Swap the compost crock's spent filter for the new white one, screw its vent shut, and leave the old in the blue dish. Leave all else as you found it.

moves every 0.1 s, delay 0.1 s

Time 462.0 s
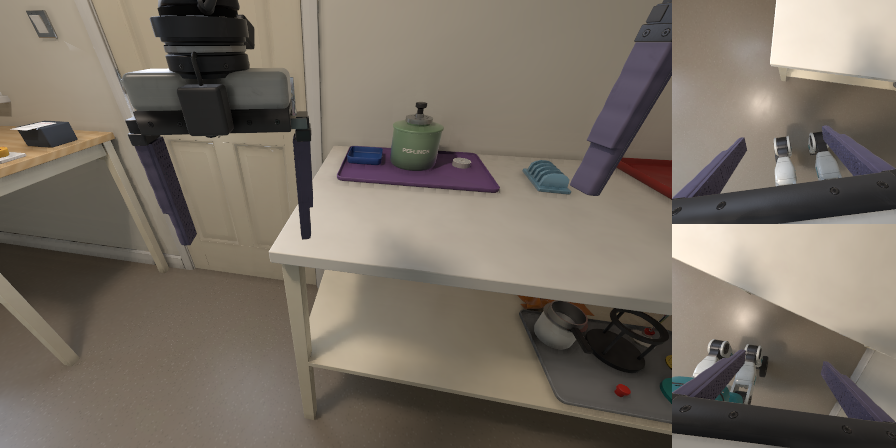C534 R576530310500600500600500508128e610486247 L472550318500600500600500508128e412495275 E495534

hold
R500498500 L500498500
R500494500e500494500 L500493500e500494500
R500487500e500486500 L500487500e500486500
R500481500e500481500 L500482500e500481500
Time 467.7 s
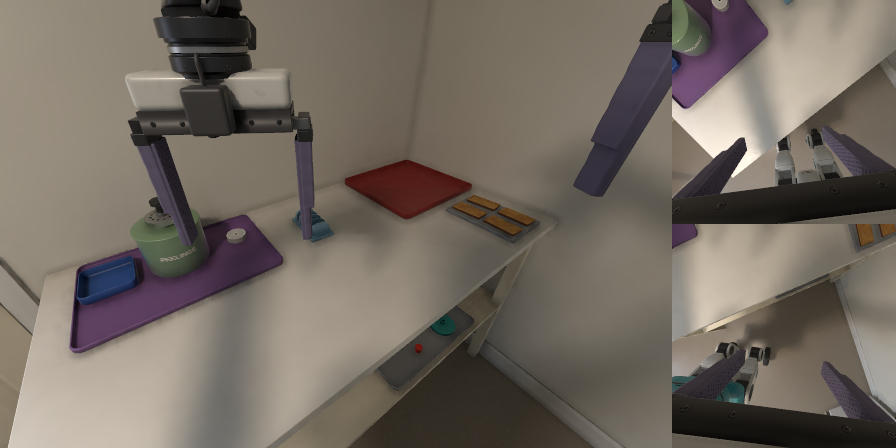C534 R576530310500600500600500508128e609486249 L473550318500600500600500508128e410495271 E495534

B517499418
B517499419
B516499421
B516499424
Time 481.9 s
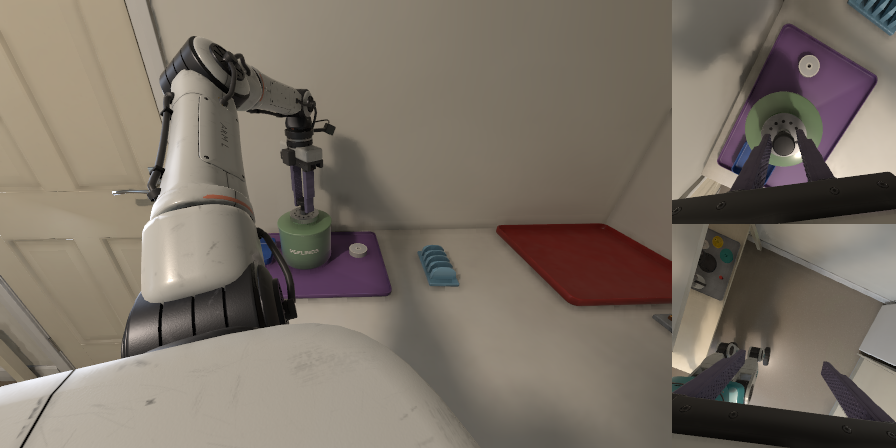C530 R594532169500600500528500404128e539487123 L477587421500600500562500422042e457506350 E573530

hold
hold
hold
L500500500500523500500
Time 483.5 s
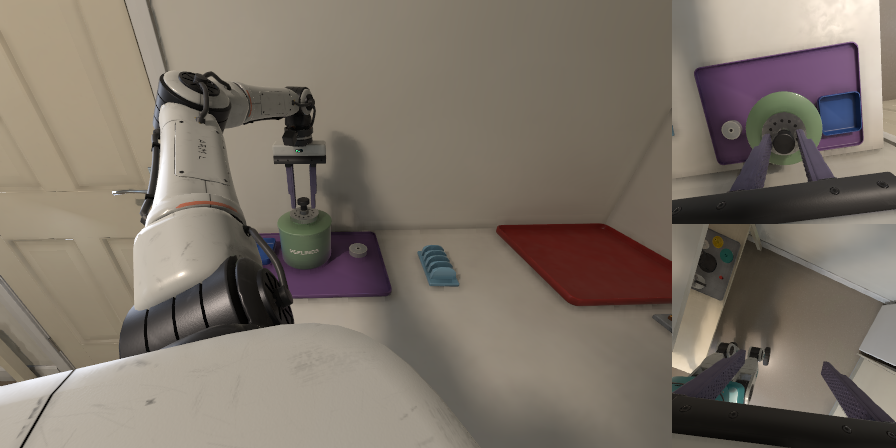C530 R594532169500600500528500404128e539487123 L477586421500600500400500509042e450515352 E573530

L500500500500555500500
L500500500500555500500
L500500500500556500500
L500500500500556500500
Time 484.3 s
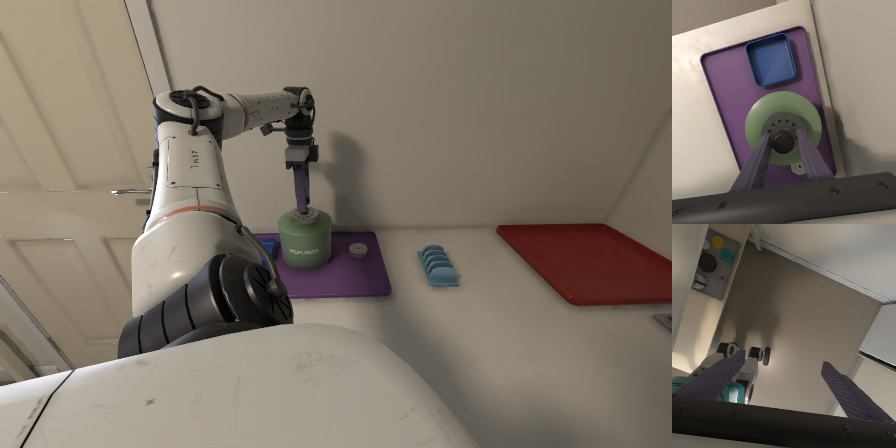C530 R594532169500600500528500404128e539487123 L477586421500600500529500596042e447521353 E573530

L500500500500555500500
L500500500500555500500
L500500500500556500500
L500500500500556501500
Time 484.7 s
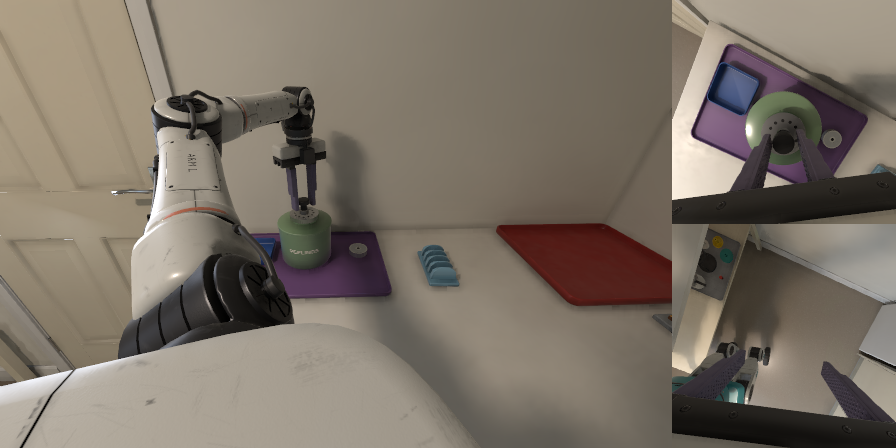C530 R594532169500600500528500404128e539487123 L477586421501600500586499552042e446522353 E573530

L500500500500551501500
L500500500500532500500
hold
hold
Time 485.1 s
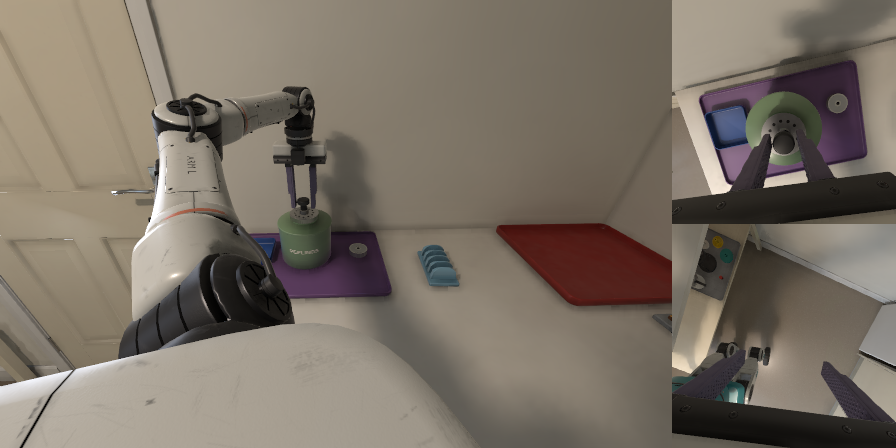C530 R594532169500600500528500404128e539487123 L477586421500600500600500494042e446523353 E573530

L500500500500500500482
hold
hold
hold
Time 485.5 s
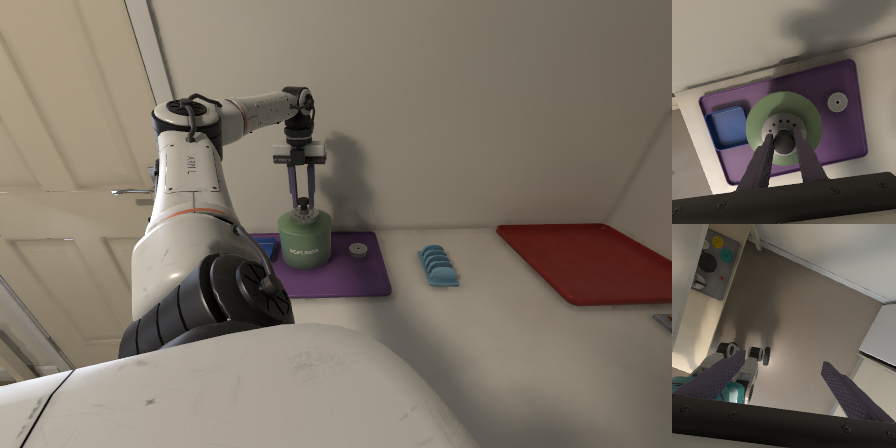C530 R594532169500600500528500404128e539487123 L477586421500600500600500493033e446523353 E573530

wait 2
L500501500500476500490
L500501500500453500500e501499501
L500502500500446500500
L500502500500445500500
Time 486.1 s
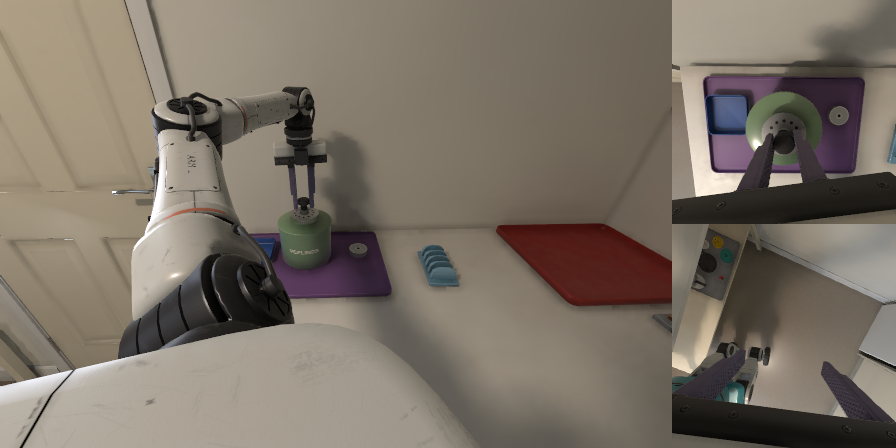C530 R594532169500600500528500404128e539487123 L477586421500600500596500528032e446523353 E573530

L500503500500444500500
L500503500500445500500
L500503500500445500500
L500503500500445500500e501499501
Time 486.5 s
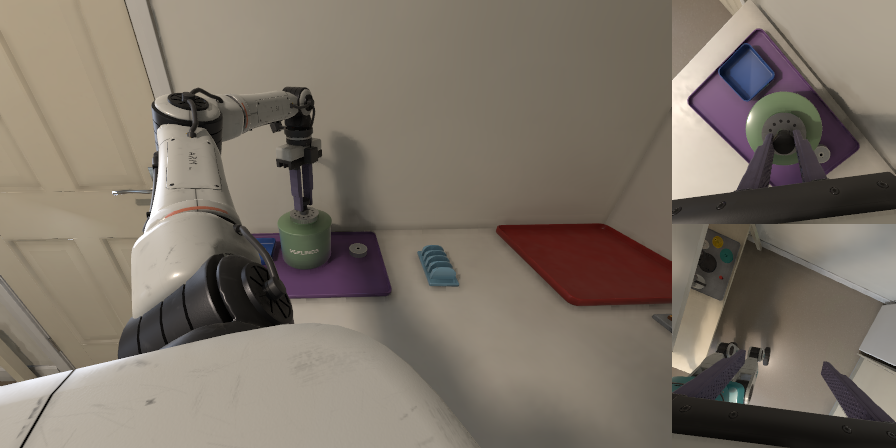C530 R594532169500600500528500404128e539487123 L477586421500600500544500590032e447521353 E573530

L500503500500444500500
L500503500500444500500
L500503501500445500500
L500503501500445500500
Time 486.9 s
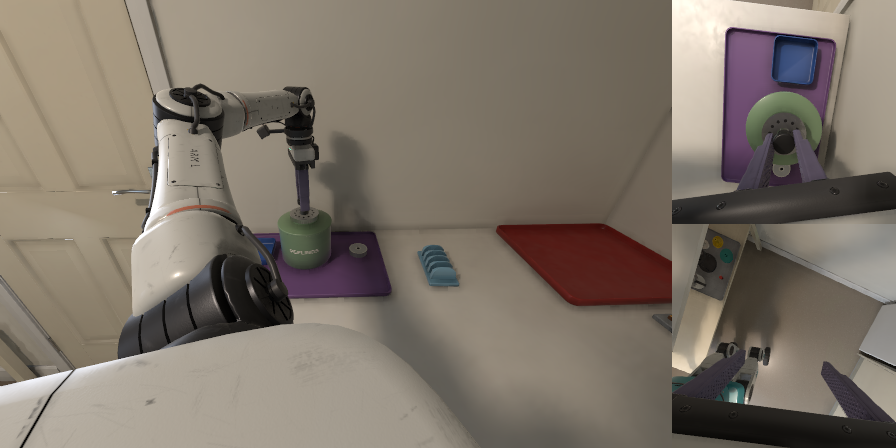C530 R594532169500600500528500404128e539487123 L477586421500600500453500588032e448519352 E573530

L500503501500445500500
L500503501500444500500
L500503501500444500500
L500503501500445500500
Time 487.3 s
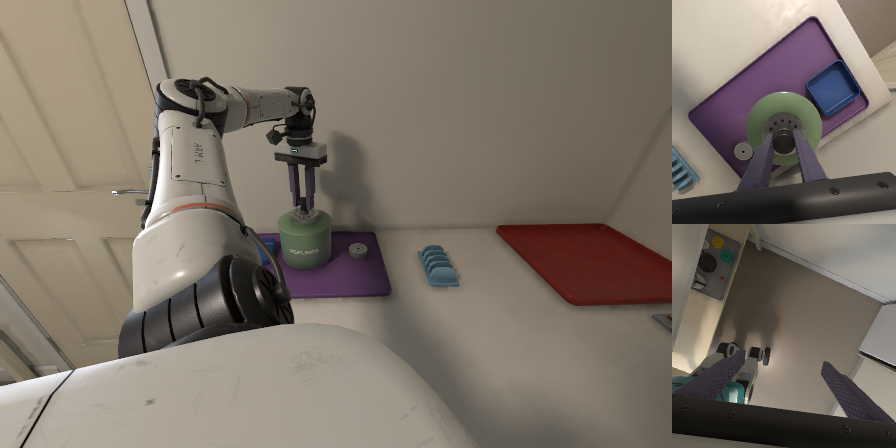C530 R594532169500600500528500404128e539487123 L477586421500600500406500534032e449516352 E573530

L500503501500445500500
L500503501500445500500
L500503501500444500500
L500503501500444500500e503495499
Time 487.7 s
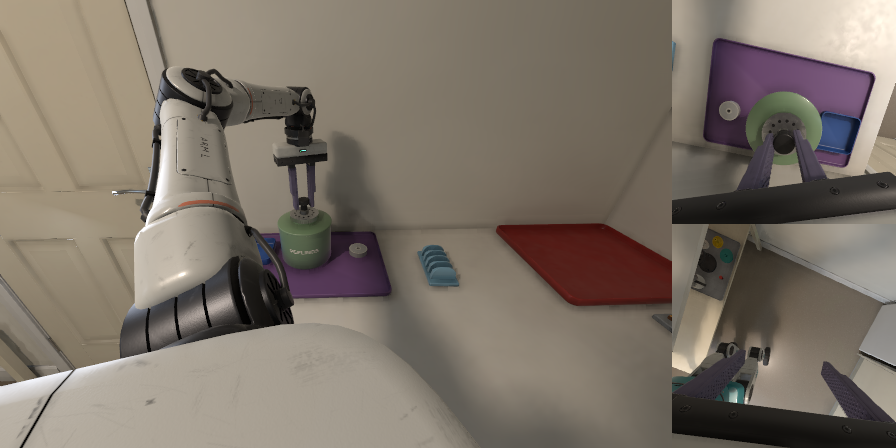C530 R594532169500600500528500404128e539487123 L477586421500600500412500453032e451513352 E573530

L500503501500445500500
L500503501500445500500
L500503501500444500500
L500503501500444500500
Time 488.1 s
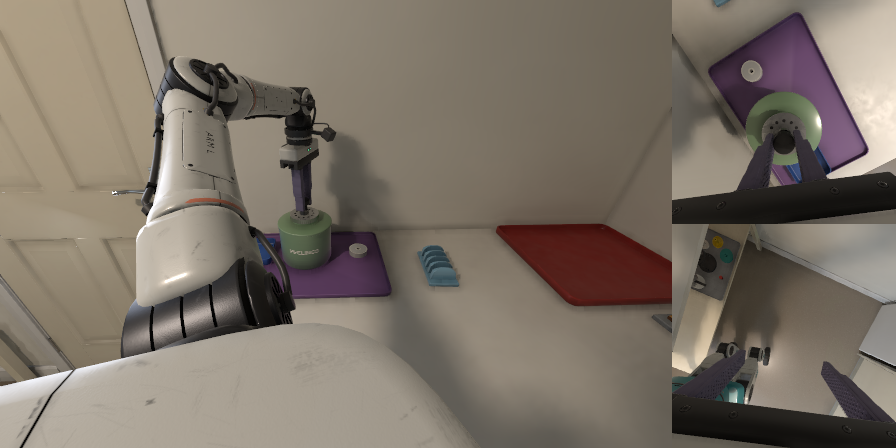C530 R594532169500600500528500404128e539487123 L477586422500600500486500401032e454510351 E573530

L499503500500445500500
L500503500500449501510
L500503500500468501500
L500503500500488500500
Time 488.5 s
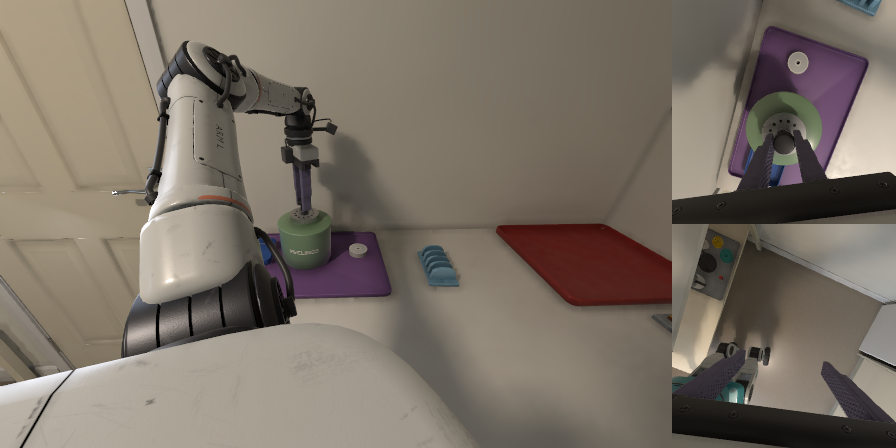C530 R594532169500600500528500404128e539487123 L477586421500600500559500419032e457506350 E573530

hold
hold
hold
L500498500500524500500
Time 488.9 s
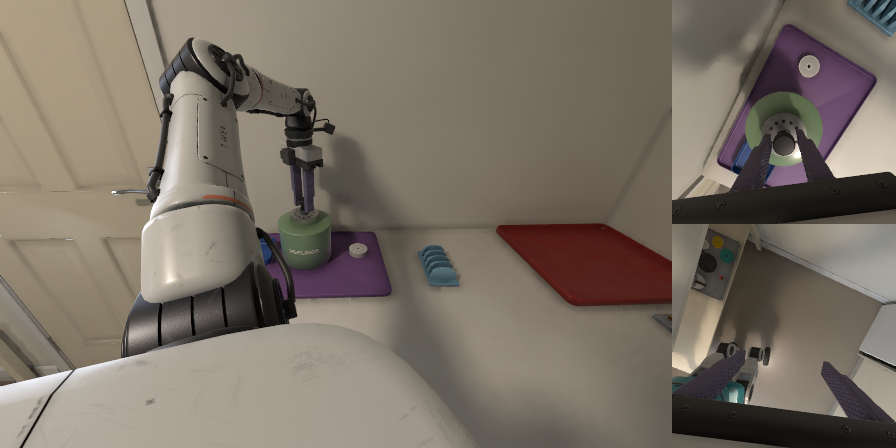C530 R594532169500600500528500404128e539487123 L477587421500600500563500422042e457506350 E573530

L500498500500547500500
L499499501500555500500
L499499500500555500500
L500499500500555500500
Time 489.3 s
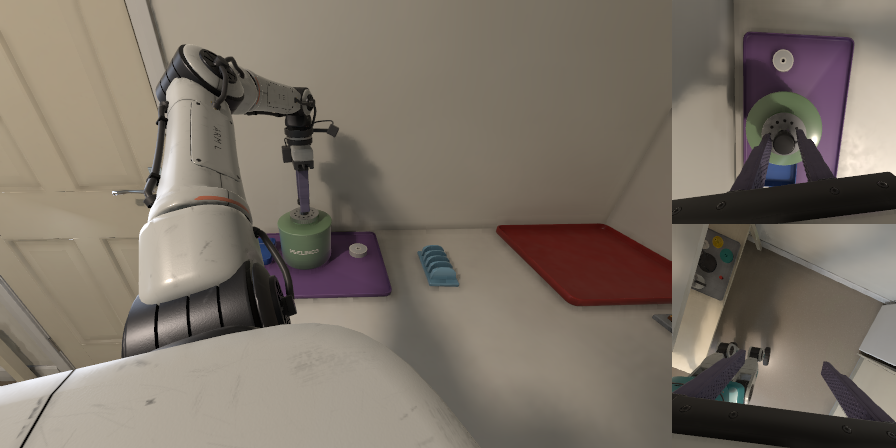C530 R594532169500600500528500404128e539487123 L477586421500600500512500401042e455509351 E573530

L501499500500555500500
L500499500500556500500e492510501
L500500500500556500500
L500500500500555500500
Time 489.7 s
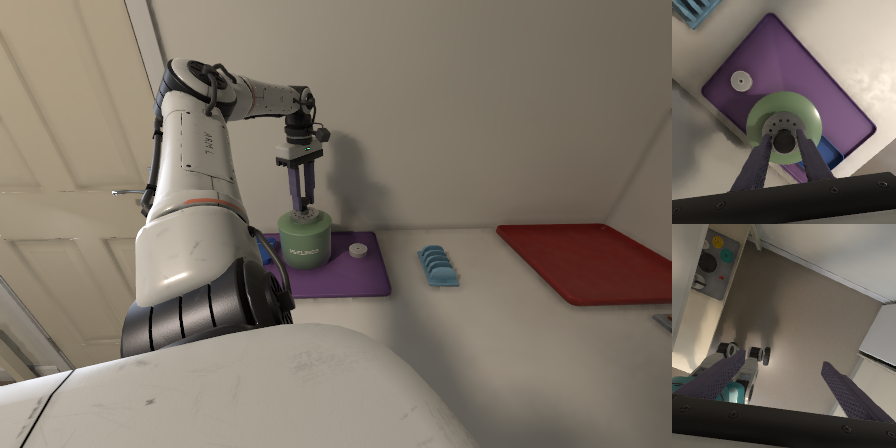C530 R594532169500600500528500404128e539487123 L477585421500600500426500432042e451513351 E573530

L500500500500555500500
L500500500500555500500
L500500500500555500500
L500500500500555500500
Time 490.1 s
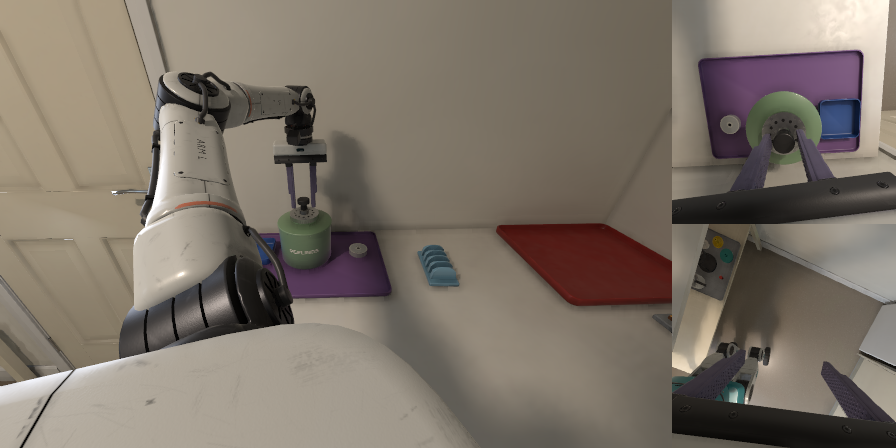C530 R594532169500600500528500404128e539487123 L477585421500600500400500498042e449515352 E573530

L500501500500555500500
L500501500500555500500
L500500500500556500500
L500499500500556500500
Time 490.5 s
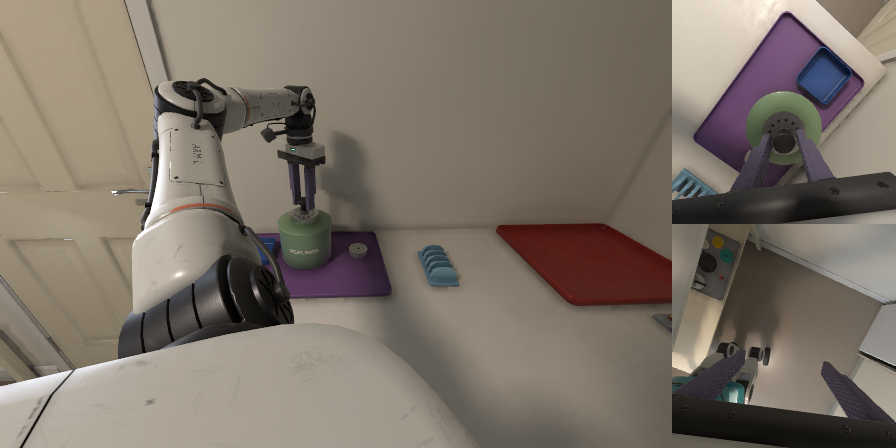C530 R594532169500600500528500404128e539487123 L477586421500600500440500580042e448518352 E573530

L500500500500555500500
L500500500499555500500
L500501500499555500500
L500500500500555500500
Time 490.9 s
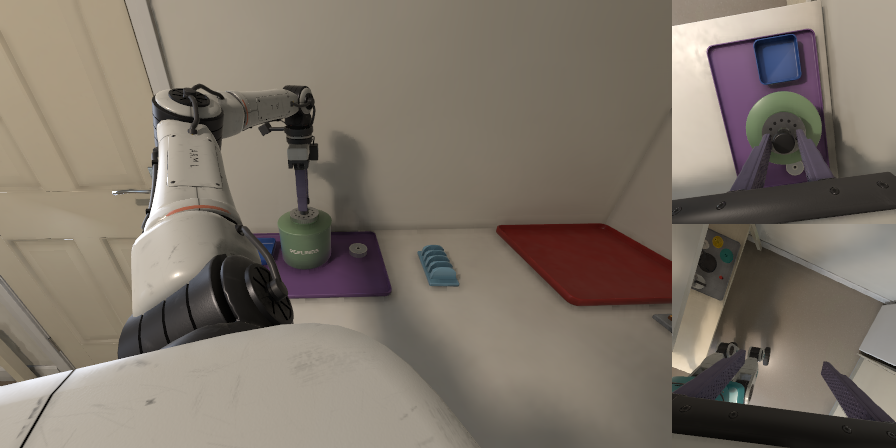C530 R594532169500600500528500404128e539487123 L477585421500600500509500600042e447520353 E573530

L500500500500555500500
L500500500500555500500
L500500500500556500500
L500500500500556500500
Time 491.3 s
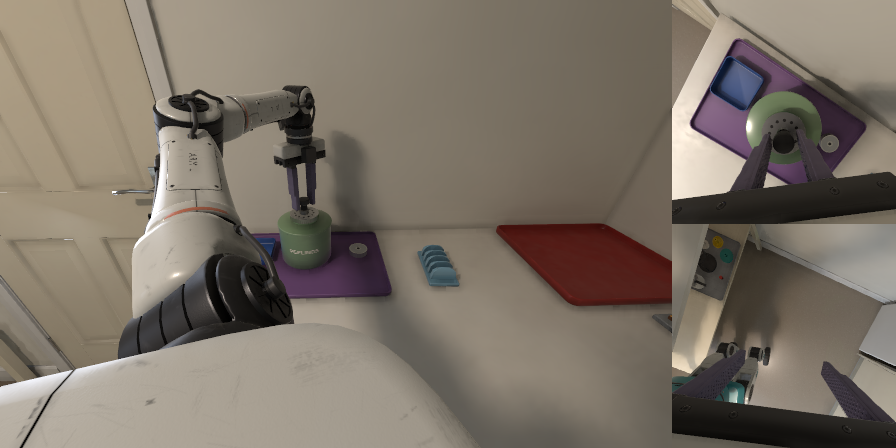C530 R594532169500600500528500404128e539487123 L477585421500600500586500552042e446522353 E573530

L500500500500551500500
L500500500500532500500
hold
hold
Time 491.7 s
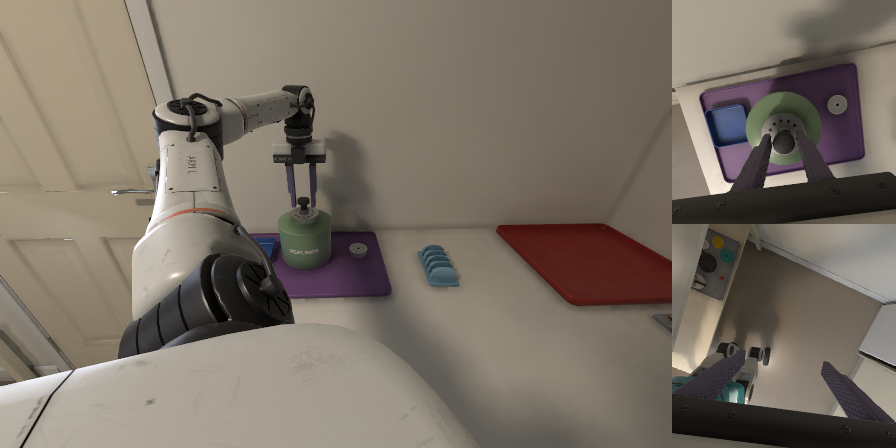C530 R594532169500600500528500404128e539487123 L477585421501600500600499495042e446523353 E573530

L500500500500500501482
hold
hold
hold
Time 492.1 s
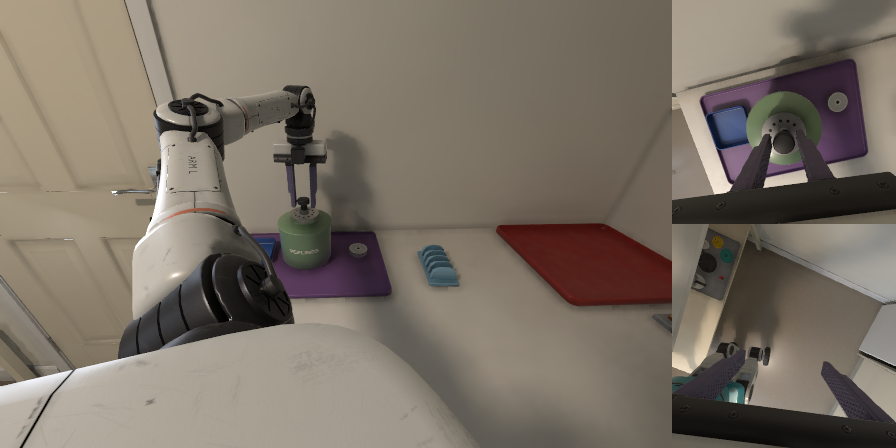C530 R594532169500600500528500404128e539487123 L477585421500600500600500493041e447523353 E573530

L500500500
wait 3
L500501500500477500500e499503500
L500501500500453500500
L500502500500445500500
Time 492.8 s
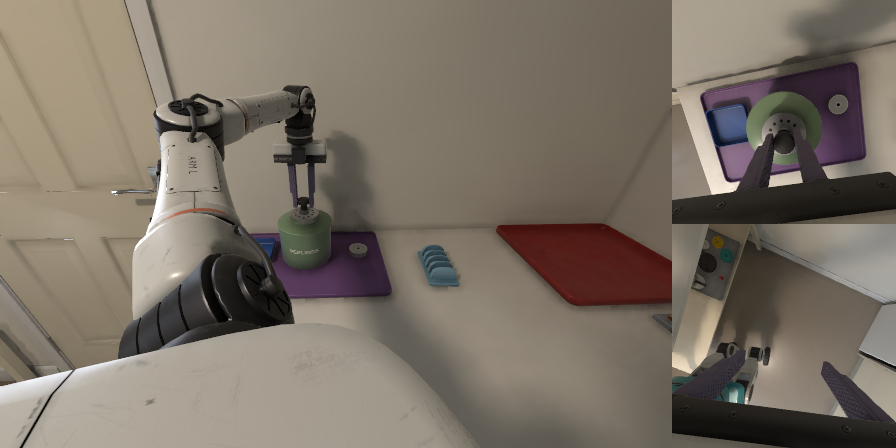C530 R594532169500600500528500404128e539487123 L477585421500600500600500507032e446524353 E573530

L500502500500445500500
L500503500500445500500
L500503500501445500500
L500503500501444500500
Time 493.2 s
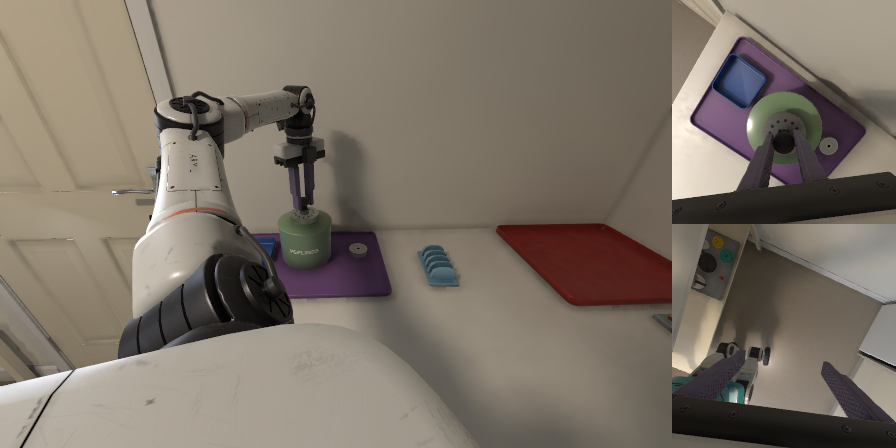C530 R594532169500600500528500404128e539487123 L477585421500600500562500579032e447522353 E573530

L500503500500444500500
L501503501500445500500
L500503501500445500500
L500503501500445500500
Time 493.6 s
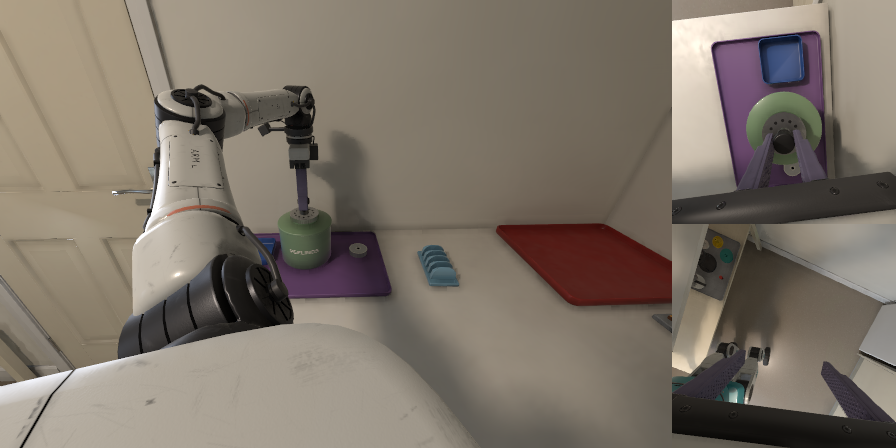C530 R594532169500600500528500404128e539487123 L477585421500600500483500599032e448520353 E573530

L500503501500444500500e500498499
L500503501500444500500
L500503501500445500500
L500503501500445500500
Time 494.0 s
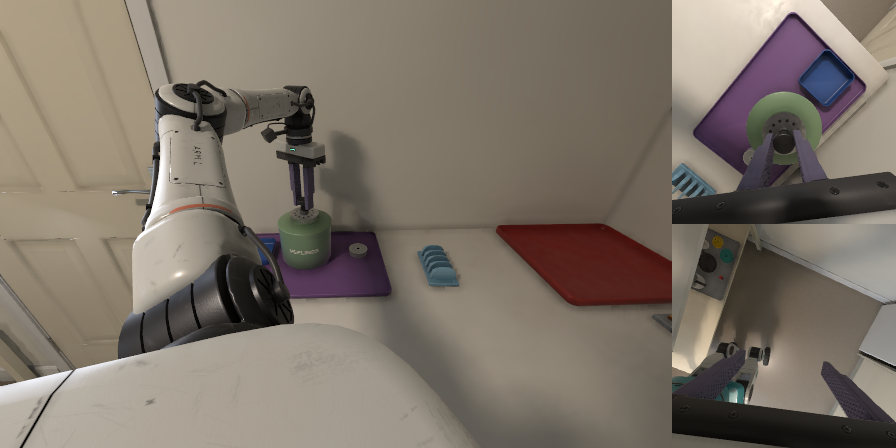C530 R594532169500600500528500404128e539487123 L477585421500600500415500553032e448518352 E573530

L500503501500444501500
L500503501500444501500
L500503501500445500500
L500503501500445501500
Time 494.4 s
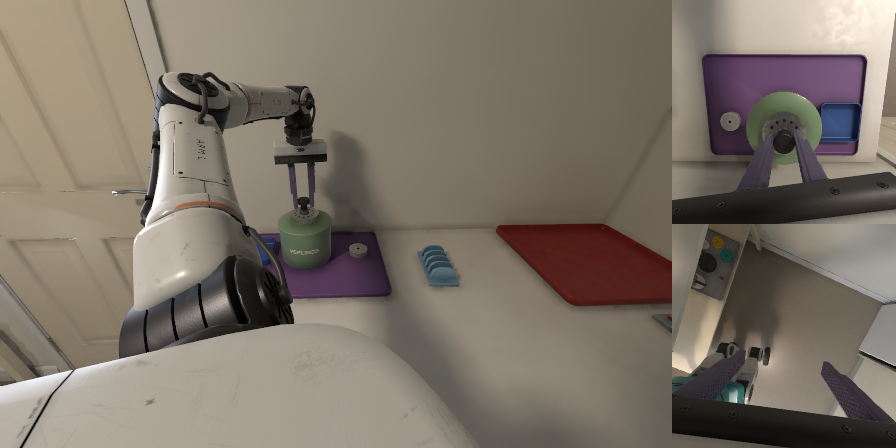C530 R594532169500600500528500404128e539487123 L477585421500600500404500472032e450515352 E573530

L499503501500445501500
L499503501500445500500
L499503501500444500500
L499503501500444501500
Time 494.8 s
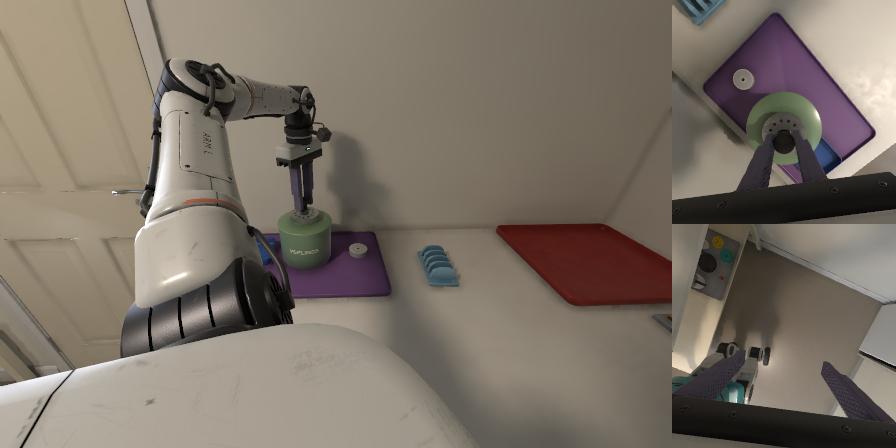C530 R594532169500600500528500404128e539487123 L477585421501600500466500406032e453510351 E573530

L499503501500445501500
L499503500500445500500e505495500
L499503500500448500510
L499503500499468500500
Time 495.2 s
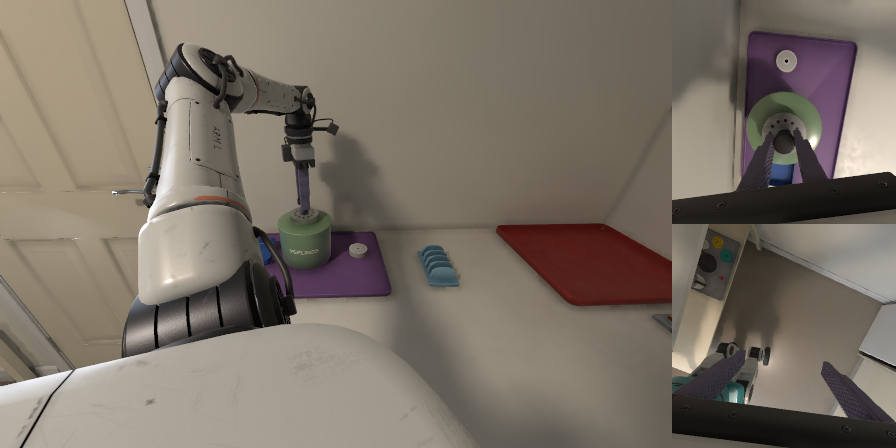C530 R594532169500600500528500404128e539487123 L477585422500600500537500407032e455508350 E573530

L499503500499489500500
hold
hold
L500501500500500500500
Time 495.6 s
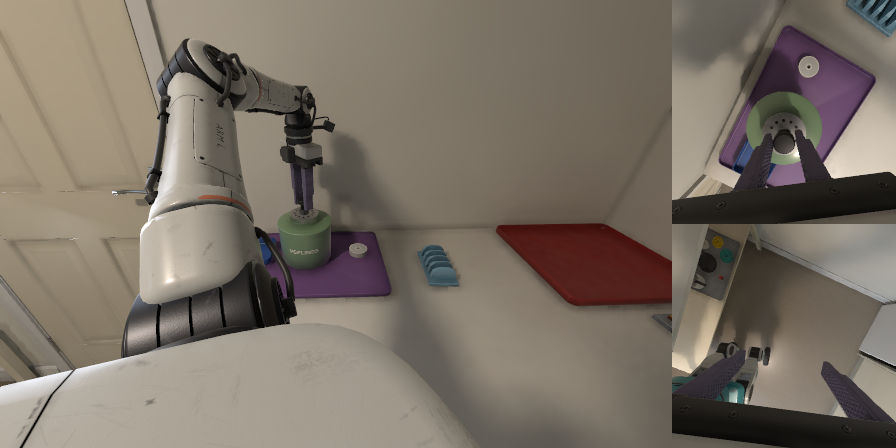C530 R594532169500600500528500404128e539487123 L477586421500600500562500422043e456507350 E573530

hold
hold
hold
hold
L500499500500523500500
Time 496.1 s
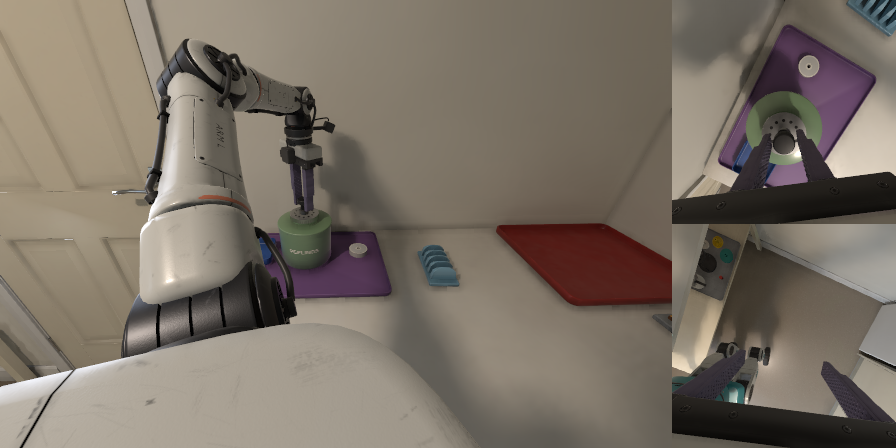C530 R594532169500600500528500404128e539487123 L477586421500600500562500422042e456507350 E573530

L500499500500547500500
L500500500500555500500
L500500500500555500500
L500500500500555500500
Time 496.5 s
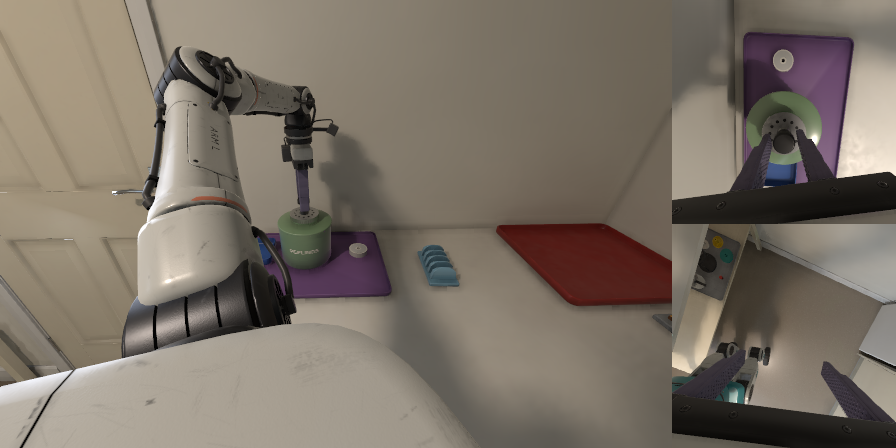C530 R594532169500600500528500404128e539487123 L477586421500600500502500400042e453510351 E573530

L500500500500555500500
L500500500500556500500
L500500500500556500500
L500500501501555500500
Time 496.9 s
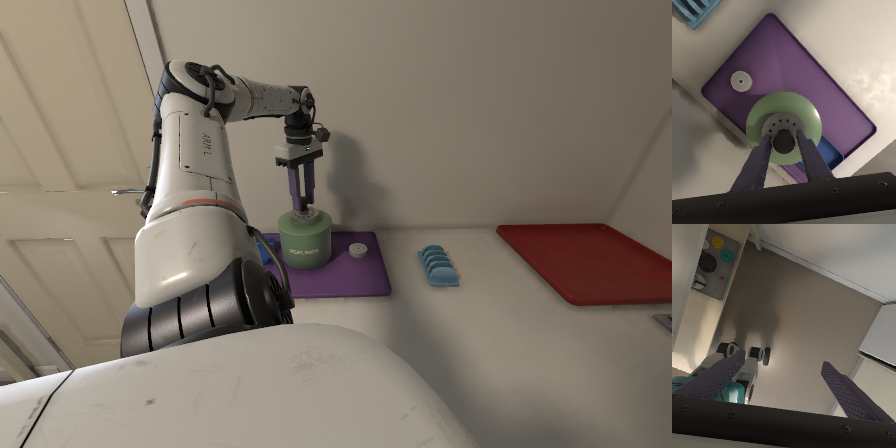C530 R594532169500600500528500404128e539487123 L477586421500600500434500425042e451512351 E573530

L500500500500555500500
L500500500500555500500
L500500500500555500500
L500500500500555500500
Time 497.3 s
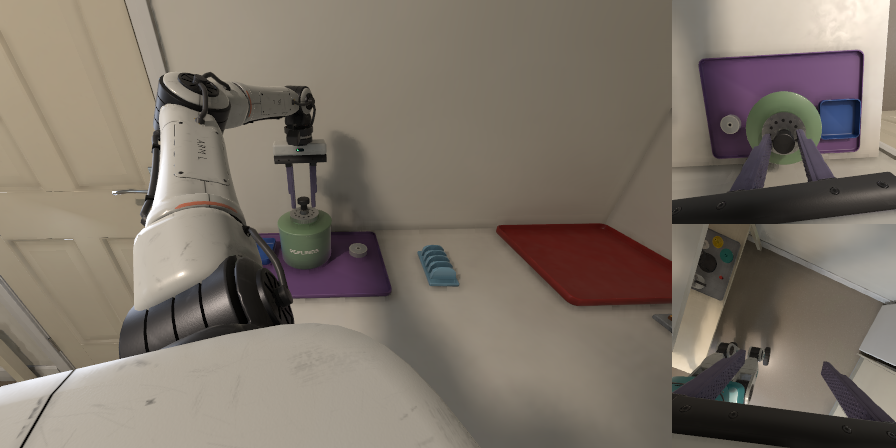C530 R594532169500600500528500404128e539487123 L477585421500600500400500498042e449515352 E573530

L500500500500555500500
L500500500500556500500
L500501500500556500500
L500500500500555500500
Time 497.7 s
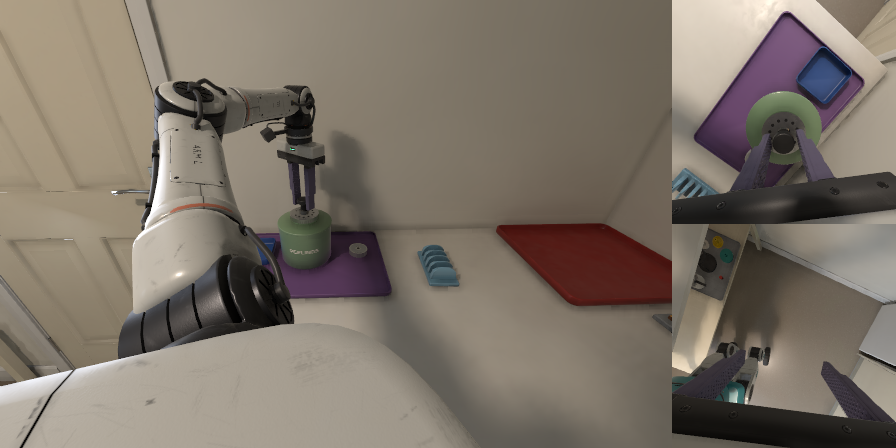C530 R594532169500600500528500404128e539487123 L477585421500600500432500573042e448518352 E573530

L500500500500555500500
L500500500500555500500
L500501500500555500500
L500500500500555500500
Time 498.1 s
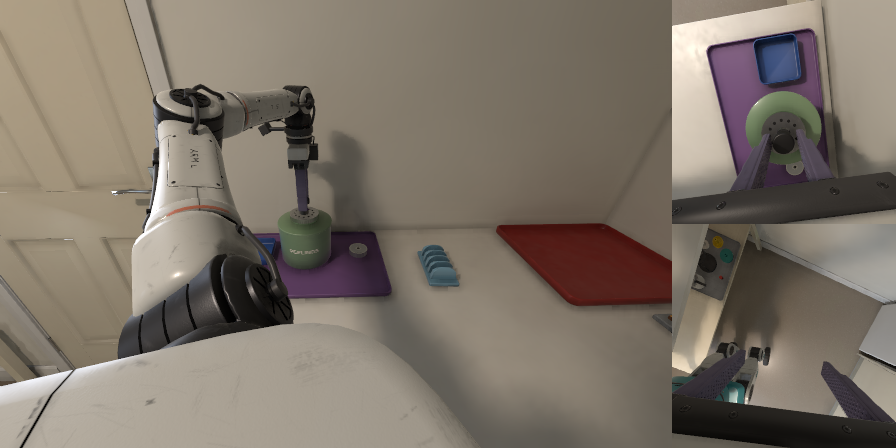C530 R594532169500600500528500404128e539487123 L477585422500600500509500600042e447520353 E573530

L500500500500555500500
L500500500500555500500e498509502
L500500500500556501500
L500500500500556501500
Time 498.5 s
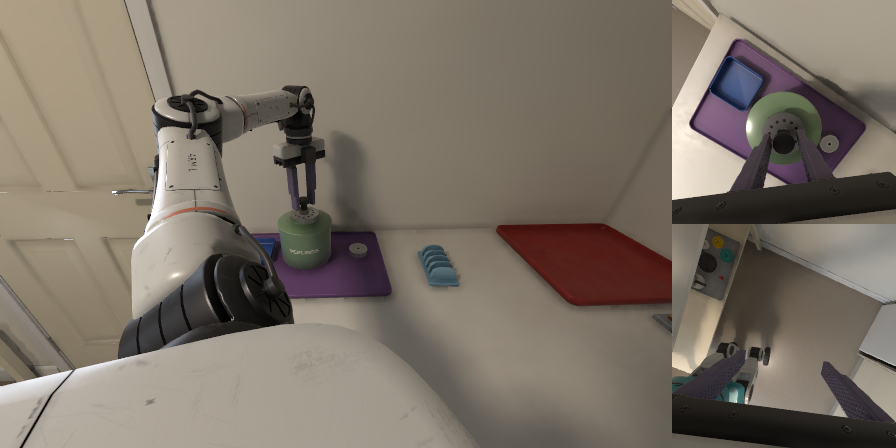C530 R594532169500600500528500404128e539487123 L477585421501600500586499552042e446523353 E573530

L500500500500551500500
L500500499500532500500
hold
hold
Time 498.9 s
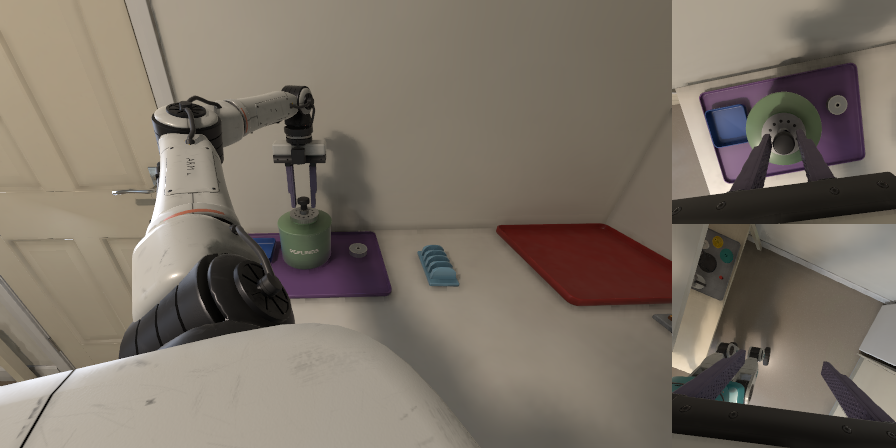C530 R594532169500600500528500404128e539487123 L477585421500600500600500495042e446524353 E573530

L499500501500500500482
hold
L500500500
hold
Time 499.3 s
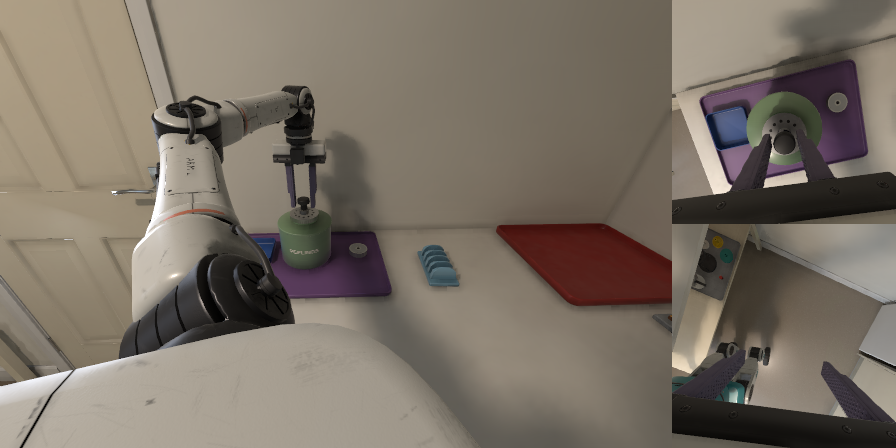C530 R594532169500600500528500404128e539487123 L477585422500600500600500493042e446524353 E573530

hold
hold
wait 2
L500501500500476500490
L500501500500453500500
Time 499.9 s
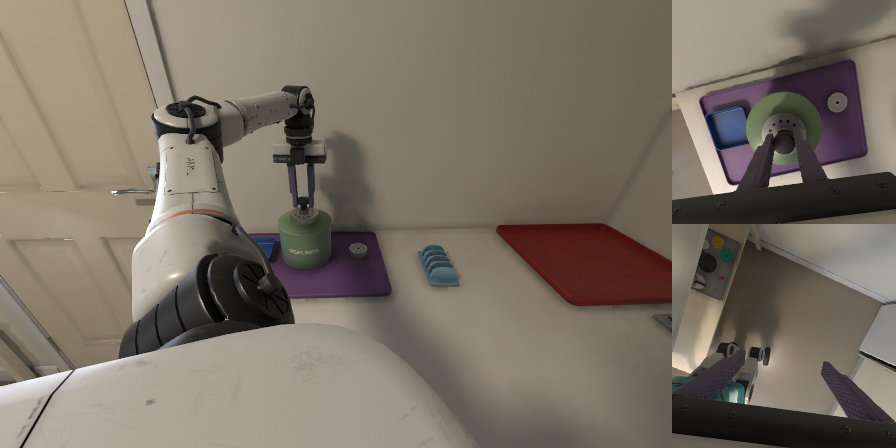C530 R594532169500600500528500404128e539487123 L477585421500600500600500498032e446524353 E573530

L500502500500446500500
L500502500500445500500
L500503500500444500500
L501503500500445500500
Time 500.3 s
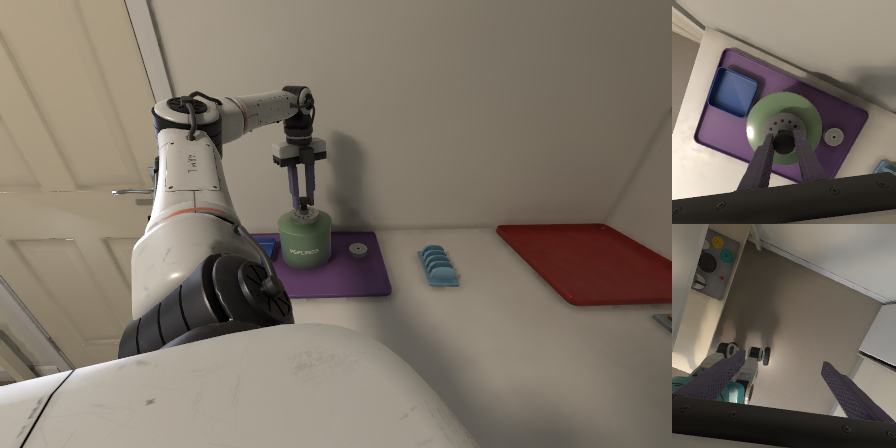C530 R594532169500600500528500404128e539487123 L477585422500600500577500564032e446522353 E573530

L501503500500445500500
L501503500500445500500e501499500
L501503500500445500500
L501503500500444500500
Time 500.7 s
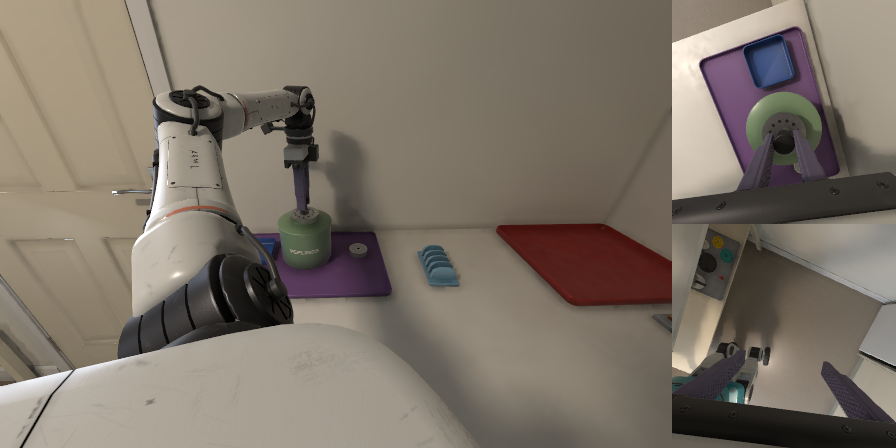C530 R594532169500600500528500404128e539487123 L477585421500600500504500600032e447520353 E573530

L501503501500444500500
L501503501500445500500
L501503501500445500500
L501503501500445500500
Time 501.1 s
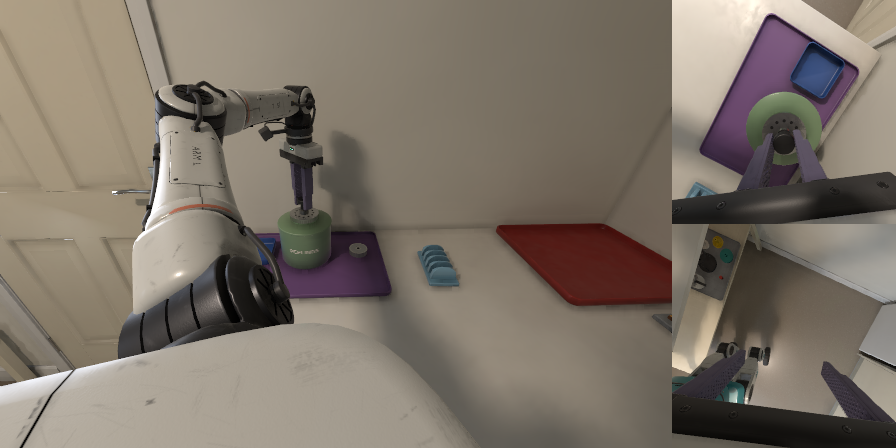C530 R594532169500600500528500404128e539487123 L477585421500600500428500569032e448518353 E573530

L501503501501445500500
L500503501501444500500
L500503501500444500500
L500503501500445500500
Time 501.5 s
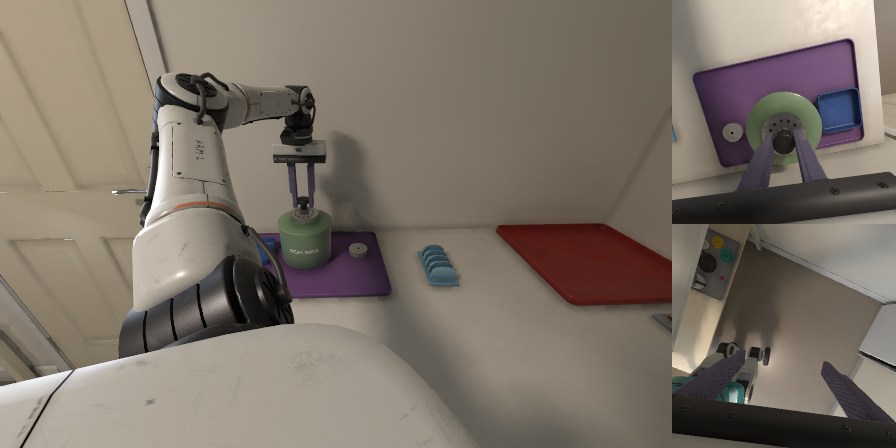C530 R594532169500600500528500404128e539487123 L477585421500600500400500493032e449515352 E573530

L500503501500445500500e503496500
L500503501500445500500
L500503501500445500500
L500503501500444500500
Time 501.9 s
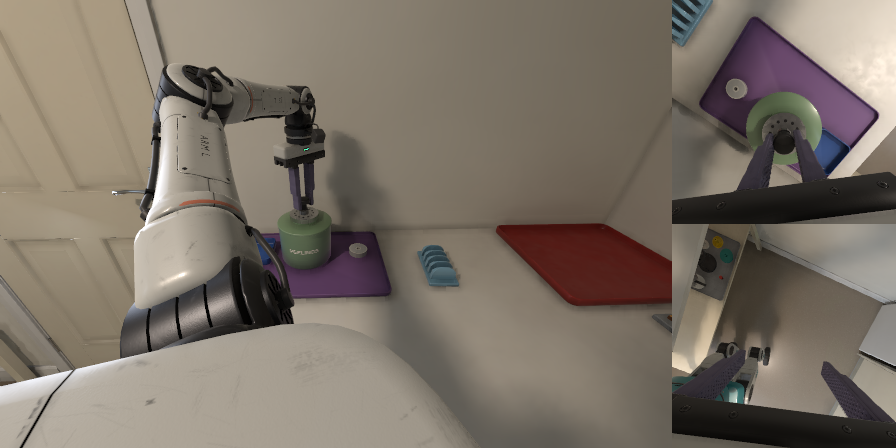C530 R594532169500600500528500404128e539487123 L477585421500600500438500421032e451512351 E573530

L499503501500444500500
L499503501500445500500
L499503500500445500500
L499503500500448500510
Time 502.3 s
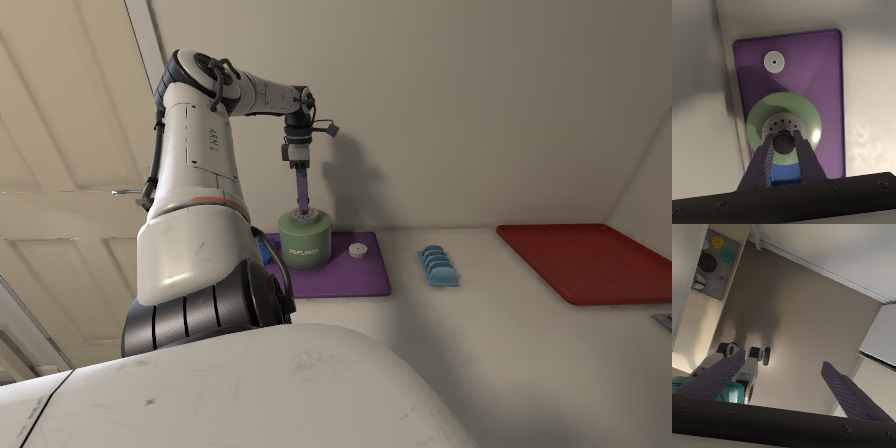C530 R594532169500600500528500404128e539487123 L477585422500600500517500401032e454509351 E573530

L500503500500468501500
L500503500500489501500
hold
L499503500500500500500
